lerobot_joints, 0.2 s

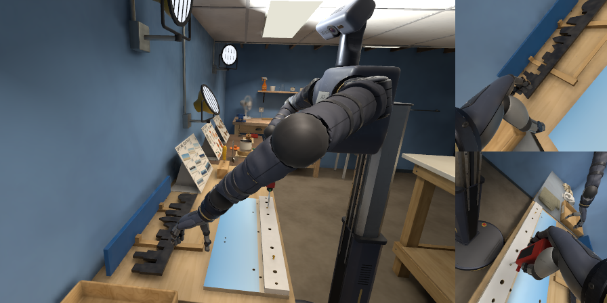R joints 26 78 -73 136 71 -39 -39, 235 -189 196, -1 -1 -100, 2 100 -1, 36, tips 15 21 124, 20 71 125, 4 71 125, -12 71 121, -28 67 109. L joints 76 51 -122 97 21 -27 78, 521 239 124, 0 0 -100, -94 34 0, 84, tips 15 3 124, 21 -96 125, 4 -96 125, -13 -97 122, -28 -97 106. Torso joints 930. Base. Camera 375 884 614, 7 -96 -27, -100 -8 4
{"right_j1.pos": 26.4, "right_j2.pos": 77.7, "right_j3.pos": -72.7, "right_j4.pos": 136.2, "right_j5.pos": 71.1, "right_j6.pos": -38.5, "right_j7.pos": -39.2, "right_grip.pos": 37, "right_thumb_x.pos": 15.2, "right_thumb_y.pos": 20.7, "right_thumb_z.pos": 124.1, "right_index_x.pos": 20.3, "right_index_y.pos": 71.1, "right_index_z.pos": 125.3, "right_middle_x.pos": 3.9, "right_middle_y.pos": 71.4, "right_middle_z.pos": 125.0, "right_ring_x.pos": -12.3, "right_ring_y.pos": 71.3, "right_ring_z.pos": 121.2, "right_little_x.pos": -27.8, "right_little_y.pos": 66.8, "right_little_z.pos": 108.9, "left_j1.pos": 75.6, "left_j2.pos": 50.7, "left_j3.pos": -121.9, "left_j4.pos": 97.0, "left_j5.pos": 20.8, "left_j6.pos": -27.1, "left_j7.pos": 77.6, "left_grip.pos": 87, "left_thumb_x.pos": 14.7, "left_thumb_y.pos": 2.6, "left_thumb_z.pos": 123.9, "left_index_x.pos": 21.0, "left_index_y.pos": -96.2, "left_index_z.pos": 125.3, "left_middle_x.pos": 4.0, "left_middle_y.pos": -95.6, "left_middle_z.pos": 125.2, "left_ring_x.pos": -12.8, "left_ring_y.pos": -96.5, "left_ring_z.pos": 121.5, "left_little_x.pos": -28.0, "left_little_y.pos": -96.9, "left_little_z.pos": 106.2, "t1.pos": 930.0, "forward.pos": 0.0, "left.pos": 0.0, "turn_left.pos": 0.0}

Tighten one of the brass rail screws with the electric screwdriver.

{"right_j1.pos": 26.3, "right_j2.pos": 77.4, "right_j3.pos": -73.0, "right_j4.pos": 135.4, "right_j5.pos": 71.2, "right_j6.pos": -38.5, "right_j7.pos": -39.7, "right_grip.pos": 22, "right_thumb_x.pos": 17.5, "right_thumb_y.pos": 61.8, "right_thumb_z.pos": 108.1, "right_index_x.pos": 20.0, "right_index_y.pos": 47.1, "right_index_z.pos": 117.9, "right_middle_x.pos": 4.8, "right_middle_y.pos": 60.9, "right_middle_z.pos": 122.1, "right_ring_x.pos": -12.3, "right_ring_y.pos": 66.6, "right_ring_z.pos": 120.6, "right_little_x.pos": -27.7, "right_little_y.pos": 66.7, "right_little_z.pos": 108.9, "left_j1.pos": 75.7, "left_j2.pos": 50.6, "left_j3.pos": -122.0, "left_j4.pos": 97.0, "left_j5.pos": 21.0, "left_j6.pos": -27.1, "left_j7.pos": 77.5, "left_grip.pos": 87, "left_thumb_x.pos": 14.8, "left_thumb_y.pos": 3.4, "left_thumb_z.pos": 123.9, "left_index_x.pos": 21.0, "left_index_y.pos": -96.3, "left_index_z.pos": 125.3, "left_middle_x.pos": 4.0, "left_middle_y.pos": -95.5, "left_middle_z.pos": 125.2, "left_ring_x.pos": -12.8, "left_ring_y.pos": -96.9, "left_ring_z.pos": 121.5, "left_little_x.pos": -27.9, "left_little_y.pos": -96.1, "left_little_z.pos": 106.3, "t1.pos": 929.5, "forward.pos": 0.0, "left.pos": 0.0, "turn_left.pos": 0.0}
